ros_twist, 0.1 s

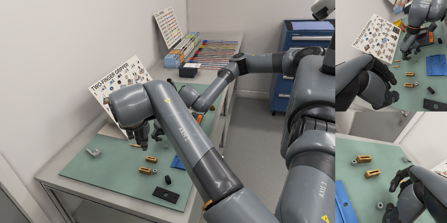R 556 98 62, 4 4 -100, 78 62 6, 12, tips 17 26 108, 26 66 109, 6 44 75, -13 41 67. L 482 318 252, 0 0 -100, -70 71 0, 12, tips 17 -32 123, 25 -62 125, 6 -61 124, -13 -40 66. Base. Camera 166 668 660, 45 -70 -55, -87 -48 -9

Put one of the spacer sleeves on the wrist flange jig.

right_twist: {linear: {x: -0.002, y: -0.008, z: -0.081}, angular: {x: 0.00, y: 0.00, z: 0.00}}
right_gripper: {position: 0.012}
right_thumb: {thumb_x: 0.000, thumb_y: 0.000, thumb_z: 0.000}
right_index: {index_x: 0.000, index_y: 0.000, index_z: 0.000}
right_middle: {middle_x: 0.000, middle_y: 0.000, middle_z: 0.000}
right_ring: {ring_x: 0.000, ring_y: 0.000, ring_z: 0.000}
left_twist: {linear: {x: 0.000, y: 0.000, z: 0.000}, angular: {x: 0.00, y: 0.00, z: 0.00}}
left_gripper: {position: 0.012}
left_thumb: {thumb_x: 0.000, thumb_y: 0.000, thumb_z: 0.000}
left_index: {index_x: 0.000, index_y: 0.000, index_z: 0.000}
left_middle: {middle_x: 0.000, middle_y: 0.000, middle_z: 0.000}
left_ring: {ring_x: 0.000, ring_y: 0.000, ring_z: 0.000}
cmd_vel: {linear: {x: 0.000, y: 0.000}, angular: {z: 0.00}}
